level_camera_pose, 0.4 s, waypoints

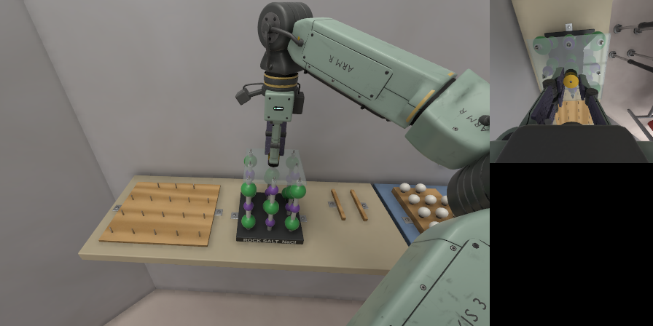R 67 279 435, 0 100 0, -13 0 -99, 24. Camera 501, 0 58 81, 100 0 0
R517570359500600500487500401024

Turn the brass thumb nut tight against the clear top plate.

R517570359500600499413500451000
